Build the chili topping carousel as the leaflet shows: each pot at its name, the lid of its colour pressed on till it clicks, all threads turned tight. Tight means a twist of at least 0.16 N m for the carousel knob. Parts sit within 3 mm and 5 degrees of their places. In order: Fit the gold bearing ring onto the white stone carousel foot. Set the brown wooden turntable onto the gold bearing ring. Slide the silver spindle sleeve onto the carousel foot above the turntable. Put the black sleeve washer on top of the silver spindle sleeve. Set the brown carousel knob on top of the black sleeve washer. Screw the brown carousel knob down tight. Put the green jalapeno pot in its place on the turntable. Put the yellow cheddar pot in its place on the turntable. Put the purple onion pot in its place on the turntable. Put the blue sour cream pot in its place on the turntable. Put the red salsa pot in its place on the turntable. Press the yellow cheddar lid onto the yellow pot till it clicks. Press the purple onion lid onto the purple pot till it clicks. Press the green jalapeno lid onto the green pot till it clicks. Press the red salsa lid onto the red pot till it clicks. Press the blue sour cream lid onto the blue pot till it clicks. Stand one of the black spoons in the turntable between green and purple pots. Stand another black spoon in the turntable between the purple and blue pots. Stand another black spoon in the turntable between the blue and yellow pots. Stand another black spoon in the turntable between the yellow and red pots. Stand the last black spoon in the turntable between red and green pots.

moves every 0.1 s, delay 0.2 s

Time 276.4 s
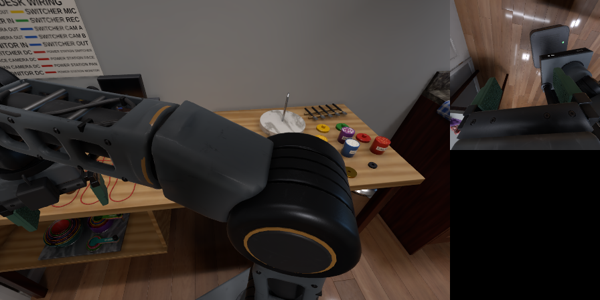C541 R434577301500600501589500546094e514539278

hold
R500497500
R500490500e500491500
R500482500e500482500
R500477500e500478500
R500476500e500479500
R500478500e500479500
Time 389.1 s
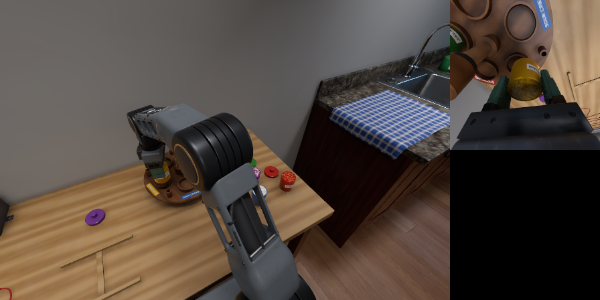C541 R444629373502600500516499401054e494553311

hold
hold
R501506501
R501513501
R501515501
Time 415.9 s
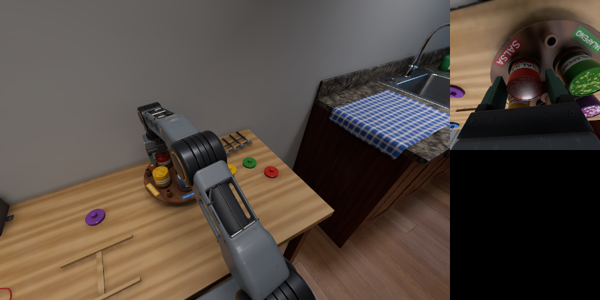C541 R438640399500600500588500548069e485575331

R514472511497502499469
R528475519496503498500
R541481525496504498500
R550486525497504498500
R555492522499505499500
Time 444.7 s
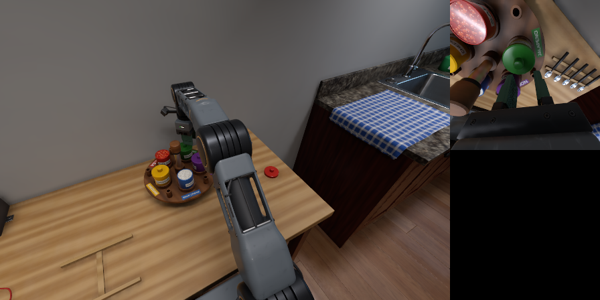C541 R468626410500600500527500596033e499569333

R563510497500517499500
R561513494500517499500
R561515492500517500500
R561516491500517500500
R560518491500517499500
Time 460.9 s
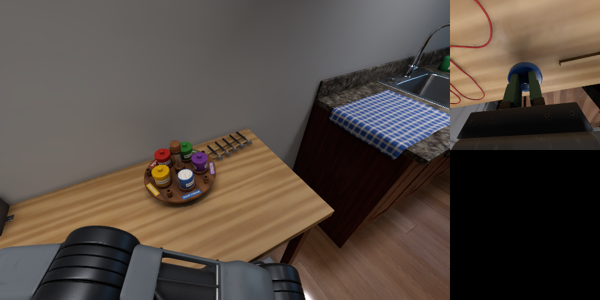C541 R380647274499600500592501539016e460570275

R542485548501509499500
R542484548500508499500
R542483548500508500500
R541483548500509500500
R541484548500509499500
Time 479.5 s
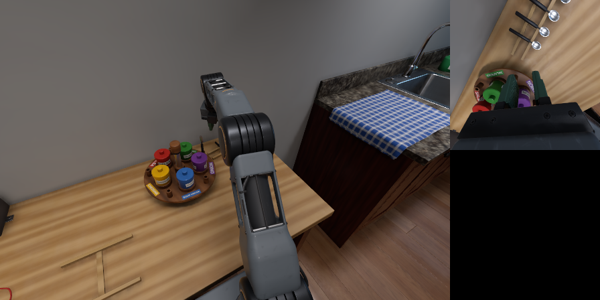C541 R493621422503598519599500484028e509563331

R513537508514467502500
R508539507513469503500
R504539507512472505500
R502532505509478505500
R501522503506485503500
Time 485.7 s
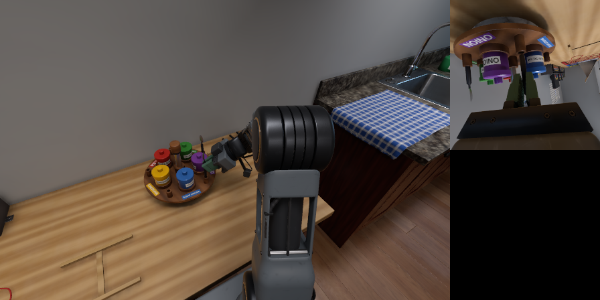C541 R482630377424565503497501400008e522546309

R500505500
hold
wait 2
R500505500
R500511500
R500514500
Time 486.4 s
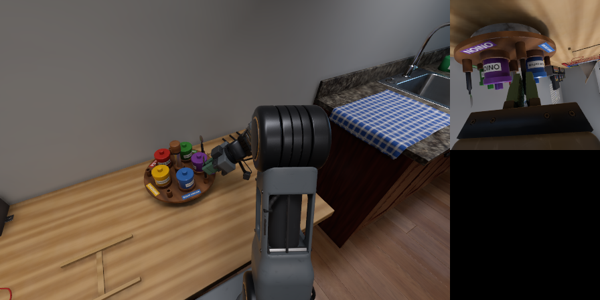C541 R482633377424565503497501400008e522547311

R500512500
R501507502500499500500
R503503505
R504501510501498499500
R505501514501497499500
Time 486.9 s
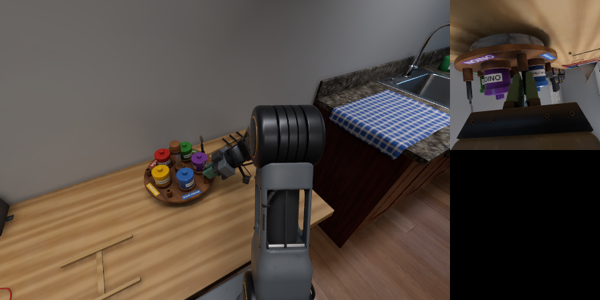C541 R482638377424565502498501400008e522549315

R505501517500497500500
R505501519500497500500
R503501520500496500500
R502501520500496500500
R500501520500497500500
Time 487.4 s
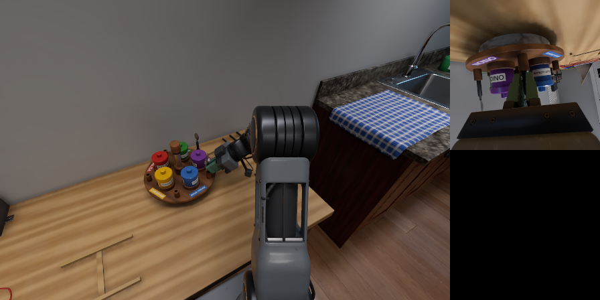C541 R485638385424565498503501400008e523553321

R499502520501497500500
R497501520501496500500
R496501520500496500500
R494501519500496500500
R493502519500496500500
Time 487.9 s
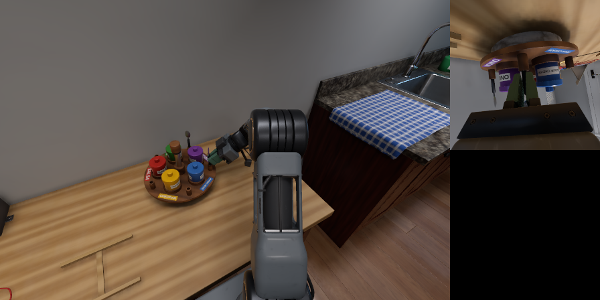C541 R485638395424565493511502401008e523559329

R491502518500496500500
R490502517500497500500
R489502517500497500500
R488502516500496500500
R488502514500497500500
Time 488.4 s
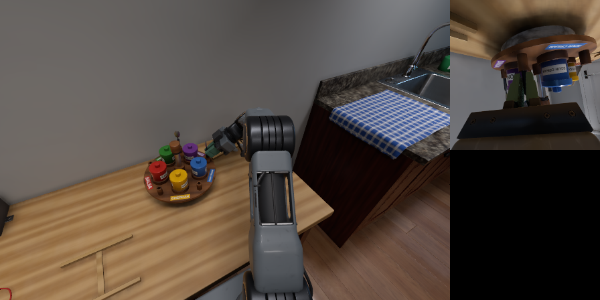C541 R481638405425565487518501402008e521568337

R489501511501498500500
R492501507501498500500
R495502504
R497502502
hold
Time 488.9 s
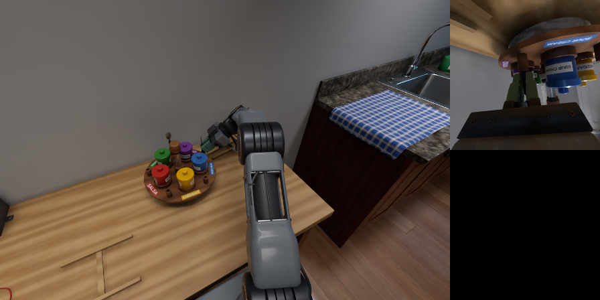C541 R477638412426565483524502403008e519575342

hold
R498501500500500500525
hold
hold
R499502499
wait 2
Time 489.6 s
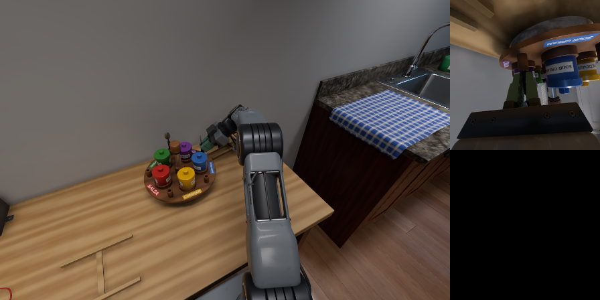C541 R476639412426565483524502403013e518576342

hold
hold
R500499500500500497500
R500498500502500492500
R499496500504500485500
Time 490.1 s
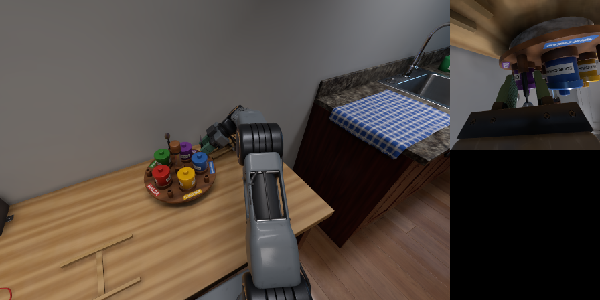C541 R476639412427566483524501403033e518576342

R499494499505500477500
R499493499506500472500
R499492500507500470500
R500491500507500470500
R500491500507500471500
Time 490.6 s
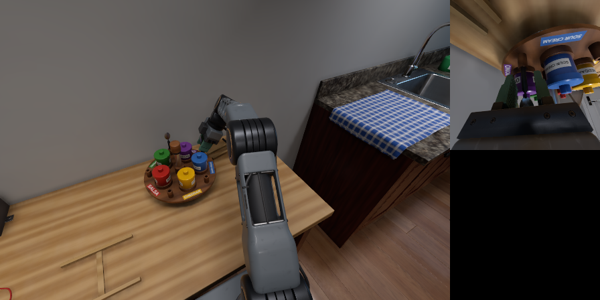C541 R476636412456589490524501403033e513570338

R500491500506500476500
R499494500504500482500
R500497500502500489486
R500499500
R500500500500500499500
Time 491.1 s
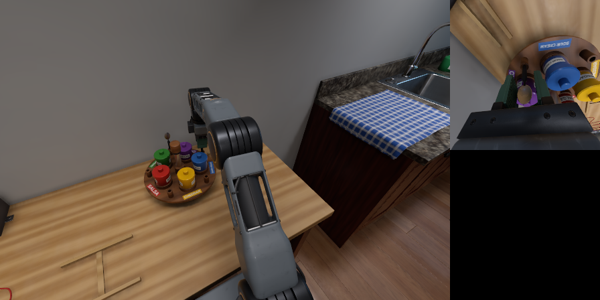C541 R476632412498600500524500403033e504567333

R500500500
hold
hold
hold
hold
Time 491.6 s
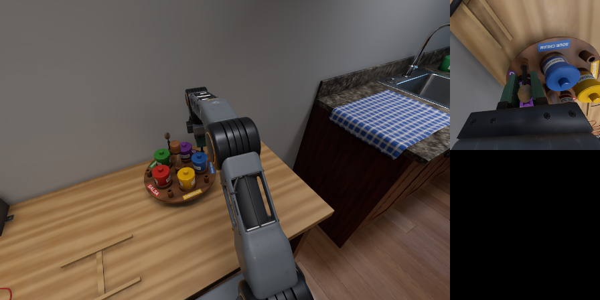C541 R476632412500600500524500403022e503568333

R500500500500488500500
R500500500500466500500
R500500500500452500500
R500500500500447500500
R500500500500446500500
R500500500500446500500
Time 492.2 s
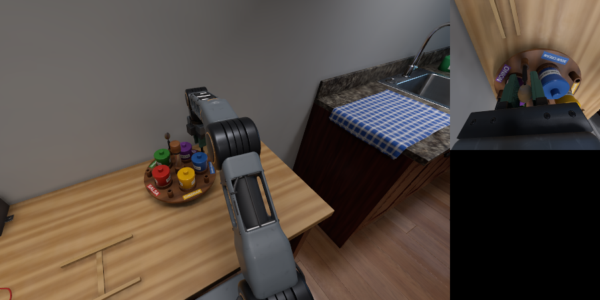C541 R476632412500600500569500428022e503568333

R500500500500447501500
R500500500500447501500
R500500500500452500500
R500500500500463500500
R500500500500476500511
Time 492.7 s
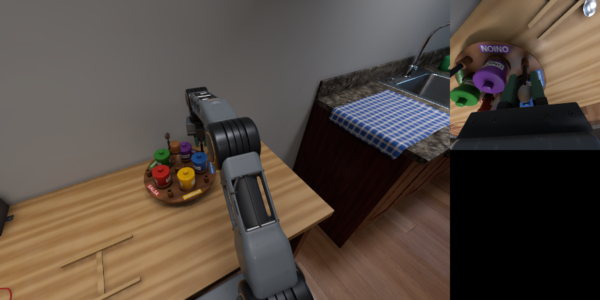C541 R476632412500600500598500519022e503568333

hold
hold
R500500500500500501500
hold
R500500500
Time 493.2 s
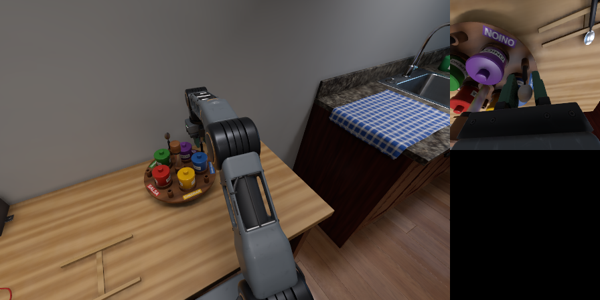C541 R476632412500600500589500546032e503568333

hold
hold
R500489500
R500476500501500500495
R502464501503499501500
R506462504505498502500
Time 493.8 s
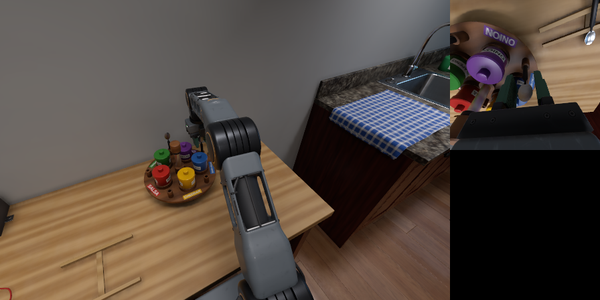C541 R476630411500600500589500546033e503567333

R517475511508497504500
R528493518511496506500
R538513525512496508500
R543526529513496508500
R542537529514496508500
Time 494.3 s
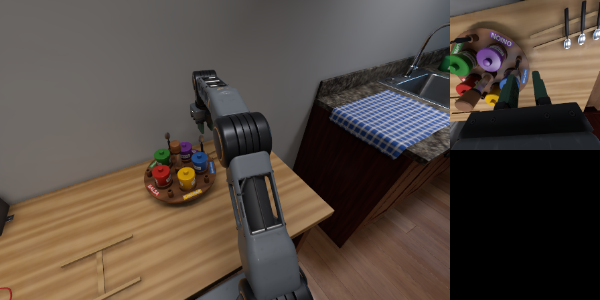C541 R483617416494599512586500550028e508561329

R538543527514495509500
R533547523513496508500
R528546520511497507500
R521536514508498505500
R514525509505499503500
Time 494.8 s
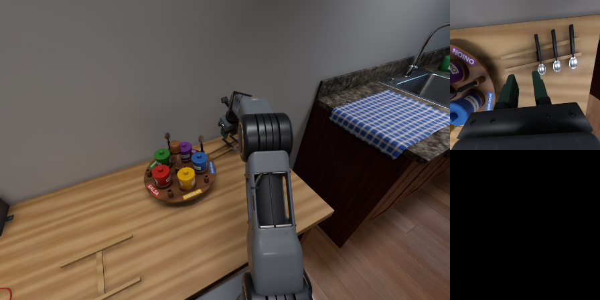C541 R503636431476591533582500558028e520565334

R507513505503499502500
hold
hold
hold
hold
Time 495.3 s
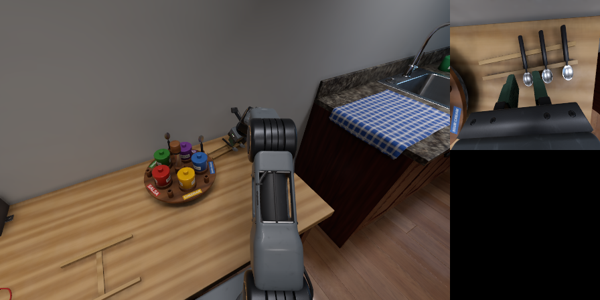C541 R510648435470586540580500560028e524570338

R494505507504499503500
R489510515509499506500
R487516520511499508500
R488518519510499508500
R492519513507499505500
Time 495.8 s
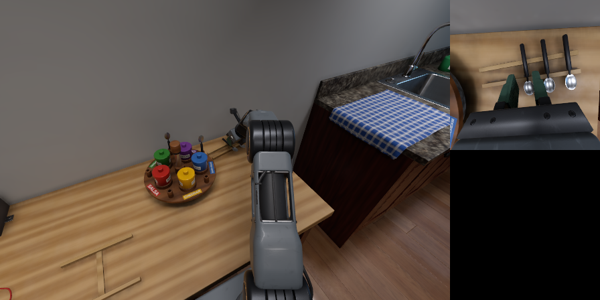C541 R507650440465581547579500561028e524572340

R495517507
R498510503501500501500
hold
hold
R500500499500500500472
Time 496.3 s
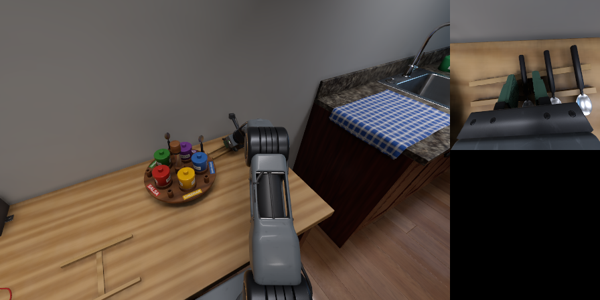C541 R503658445459574553579500562028e524580345

hold
hold
hold
hold
hold
hold
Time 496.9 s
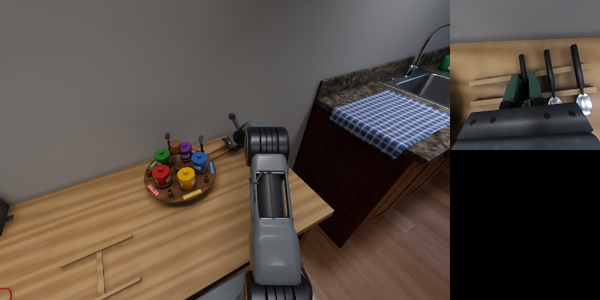C541 R503658445459574553579500562012e524580345

hold
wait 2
R500490500
R500479499499501499500
R500475490494508496500
R500477480488515493500
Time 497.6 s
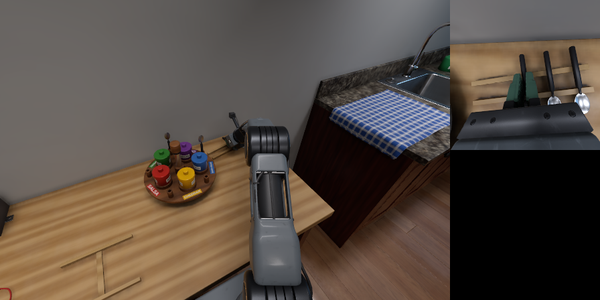C541 R503655444459574553579500562008e524579344

R500480472483520491500
R501484469481522491500
R501486467479524492500
R500485464477525493500
R500484463476526495500
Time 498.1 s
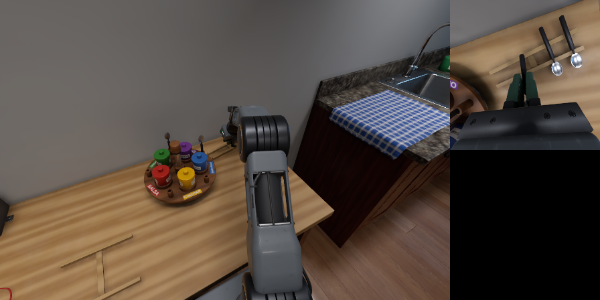C541 R504645432485590540594501534008e519567336

R499484463475526497500
R496484463474526500500
R494484463475525503500
R492484462476526505500
R490484463476526507500
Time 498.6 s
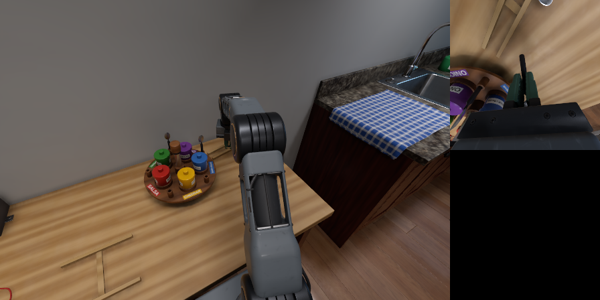C541 R503636412500600500599500486008e515563332

R487485464477526510500
R485486465478526512500
R481488465479526514500
R478490467481526516500
R475493470483525517500
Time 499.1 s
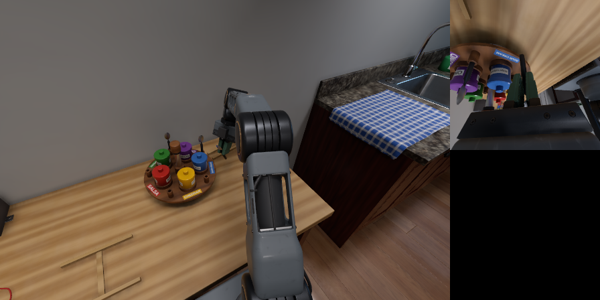C541 R497628393475590465581500441008e517561330

R474496474486523517500
R478499481490518514500
R484500487493513510500
R491501493496508506500
hold
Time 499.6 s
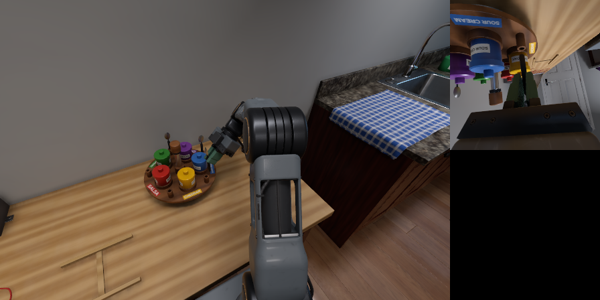C541 R485626379438569462552500415008e520555323

R499500500
hold
hold
R500505500
R500510500501500501500
R499512500
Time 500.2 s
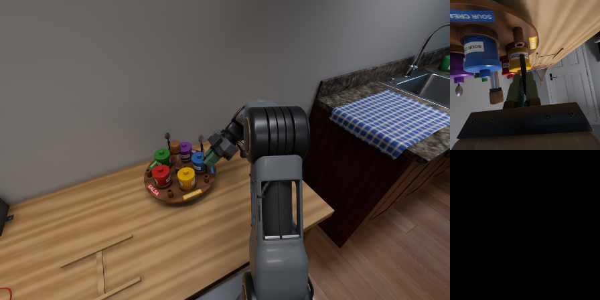C541 R483626378434566464548500412008e520554322

R500510500
R500509500
R500508500
R500506500
hold
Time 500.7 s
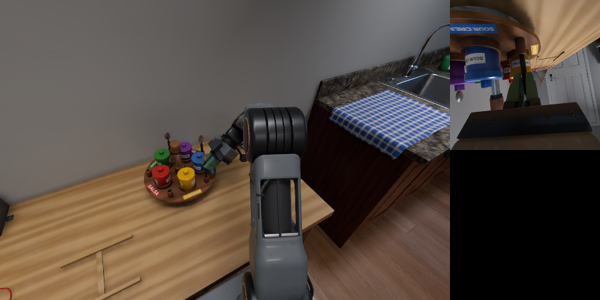C541 R483631378433565464548501412008e520555324

hold
hold
hold
R500505499
R500511499
R499514499
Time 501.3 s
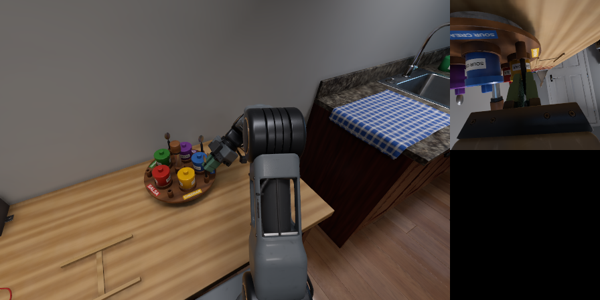C541 R483633378433566464548501412008e520556325

R499513498500500499525
R500508498
R500503499
hold
hold
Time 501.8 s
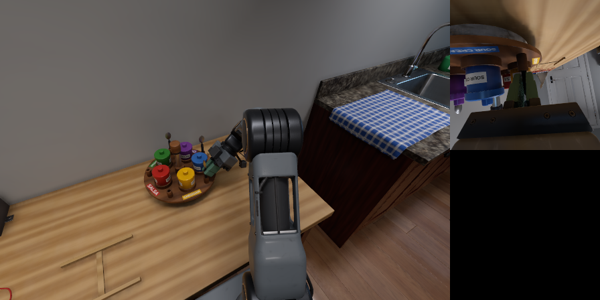C541 R483639378434566465548501412008e520557327

hold
hold
hold
hold
R500498500503500495500
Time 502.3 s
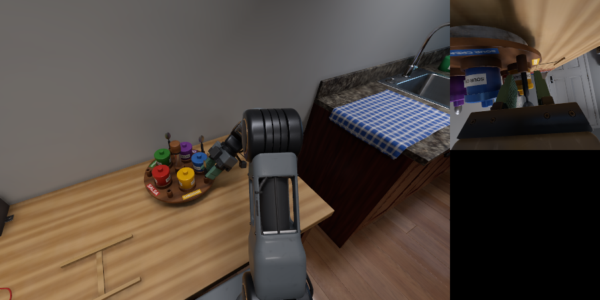C541 R483639377434566464548501412033e520557327

R499497500506500490500
R498495499509500483500
R499494500512500477500
R499492500514500474500
R499491500514500473500
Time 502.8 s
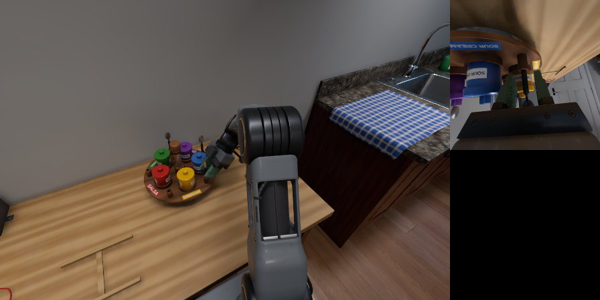C541 R482638377448581472548501412033e518554322

R499491500513500474500
R499491500513500475500
R500492500510500481500
R500495500507500487486
R500498500504500493500
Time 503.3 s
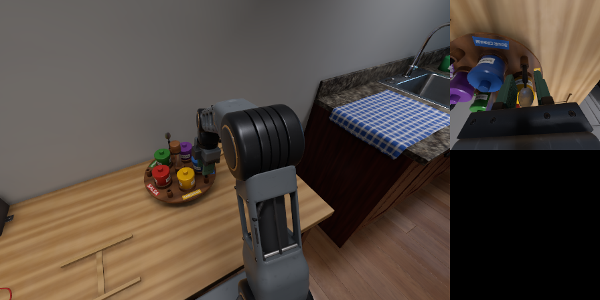C541 R482633377491600496548500412033e512547309

R500499500
hold
hold
hold
R500500500500497500500
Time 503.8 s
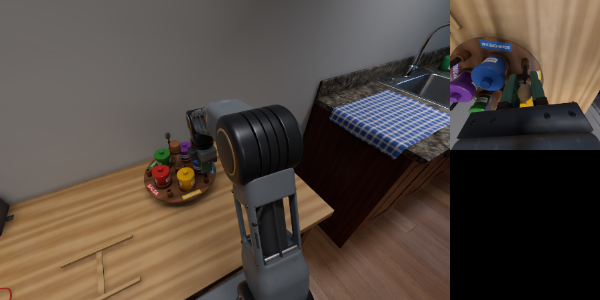C541 R482632377500600501548500412022e510546307

R500501500500481500500
R500501499500463500500
R500500499499455500500
R500500500499454500500
R500500501500455500500
R500500500500454500500
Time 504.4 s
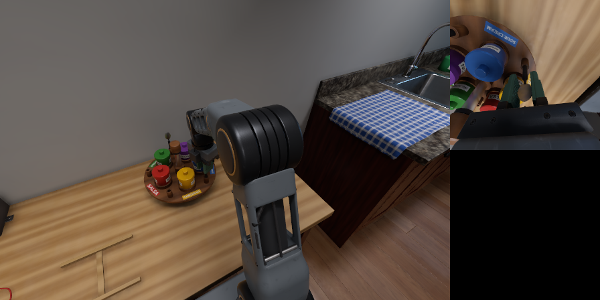C541 R482632377500600500582500442022e510546307

R500500500500454500500
R500500500500456501500
R500500500500464501500
R500500500500474500511
R500500500500486500500
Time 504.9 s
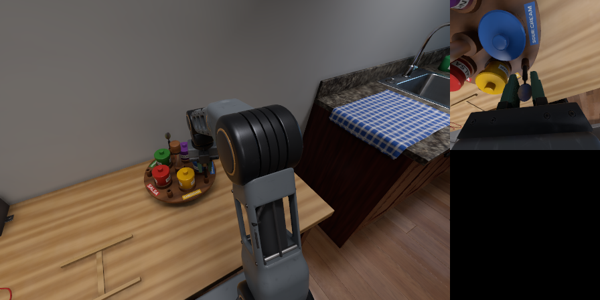C541 R482632377500600500597500523022e510546307

R500500500500495500500
hold
hold
hold
hold
